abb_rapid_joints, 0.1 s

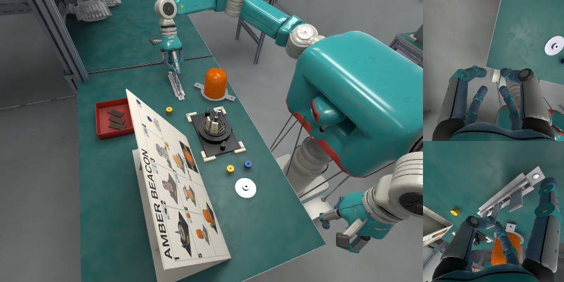R joints 77 88 -69 74 -57 85 8, 505 -481 830, 4 39 -92, -100 10 0, 0, tips 0 -7 122, 90 0 113, 0 6 123, -85 0 118. L joints 94 80 -56 117 -68 104 27, 400 289 931, -1 1 -100, 81 -58 -1, 36, tips 0 25 123, 25 0 123, 0 -25 123, -25 0 123. Torso joints 254. Camera 733 271 1398, -30 -51 -81, -90 42 7
T_ROB_R: MoveAbsJ [77.4,87.9,-69.4,74.0,-57.0,84.5,8.3], vmax, fine, tool0;
T_ROB_R: g_MoveTo 0.0;
T_ROB_R: Set_thumb [0.0,-7.2,122.2];
T_ROB_R: Set_index [90.3,0.0,113.3];
T_ROB_R: Set_middle [0.0,6.0,122.5];
T_ROB_R: Set_ring [-84.6,0.0,117.7];
T_ROB_L: MoveAbsJ [94.4,79.7,-56.4,116.6,-67.6,103.5,27.0], vmax, fine, tool0;
T_ROB_L: g_MoveTo 36.2;
T_ROB_L: Set_thumb [0.0,24.8,123.2];
T_ROB_L: Set_index [24.7,0.0,122.9];
T_ROB_L: Set_middle [0.0,-24.8,123.4];
T_ROB_L: Set_ring [-24.6,0.0,123.2];
Set_torso [254.2];

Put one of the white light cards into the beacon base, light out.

T_ROB_R: MoveAbsJ [82.6,88.4,-70.7,72.6,-56.4,88.6,9.4], vmax, fine, tool0;
T_ROB_R: Set_thumb [0.0,3.0,116.0];
T_ROB_R: Set_index [84.3,0.0,117.3];
T_ROB_R: Set_middle [0.0,-8.4,113.3];
T_ROB_R: Set_ring [-85.8,0.0,116.8];
T_ROB_L: MoveAbsJ [94.1,79.7,-56.5,116.8,-67.8,103.3,27.0], vmax, fine, tool0;
T_ROB_L: g_MoveTo 35.9;
T_ROB_L: Set_index [24.9,0.0,122.9];
T_ROB_L: Set_middle [0.0,-24.7,123.5];
T_ROB_L: Set_ring [-24.8,0.0,123.3];
Set_torso [256.1];
